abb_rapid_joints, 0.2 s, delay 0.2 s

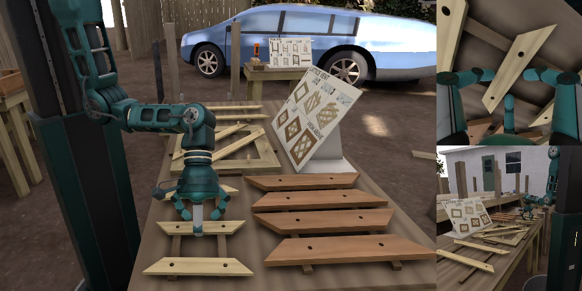R joints -20 0 97 -36 -80 -113, 407 50 873, 0 0 -100, -70 71 0, 56, tips 0 -36 142, 31 18 142, -31 18 141. Torso joints 817. Base. Camera 785 -269 1321, -63 64 -45, 72 70 -1
MoveAbsJ [-19.9,-0.5,96.7,-36.5,-79.7,-113.2], vmax, fine, tool0;
g_MoveTo 55.6;
Set_thumb [0.0,-36.3,141.5];
Set_index [31.2,18.0,141.8];
Set_middle [-31.1,17.9,141.5];
Set_torso [817.5];
Set_base [0.0,0.0,0.0];

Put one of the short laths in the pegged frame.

MoveAbsJ [-20.0,-0.5,94.4,-36.8,-77.7,-111.7], vmax, fine, tool0;
g_MoveTo 47.4;
Set_thumb [0.0,-32.8,137.1];
Set_index [28.9,16.2,137.7];
Set_middle [-28.6,16.1,137.3];
